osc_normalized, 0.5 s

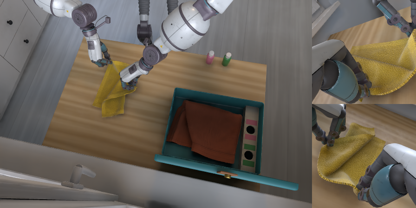R 550 -251 813, -11 27 -95, 97 -19 -17, 0, tips 20 49 154, 31 63 155, 8 58 153. L 677 -127 803, 3 -5 -100, -38 92 -6, 0, tips 19 -48 154, 30 -61 154, 5 -62 154. Camera 1217 38 1873, -37 -4 -93, 0 100 -4

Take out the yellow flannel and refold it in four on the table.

[0.000, 0.000, 0.000, 0.000, 0.000, 0.000, 1.00, 0.000, 0.000, 0.000, 0.000, 0.000, 0.000, 0.000, 0.000, 0.000, -0.002, -0.002, 0.121, 0.000, 0.000, 0.000, 0.99, 0.000, 0.000, 0.000, 0.000, 0.000, 0.000, 0.000, 0.000, 0.000]
